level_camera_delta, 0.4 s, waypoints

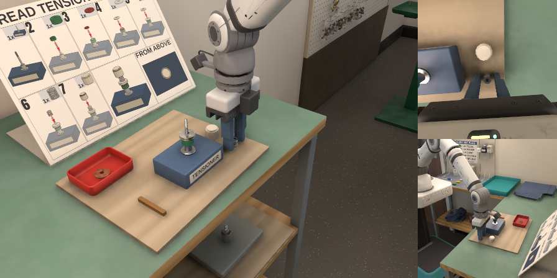R 33 434 619, 0 100 0, 62 0 79, 28. Camera 457, -2 57 82, 100 4 0

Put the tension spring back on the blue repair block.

R500500499500500500494
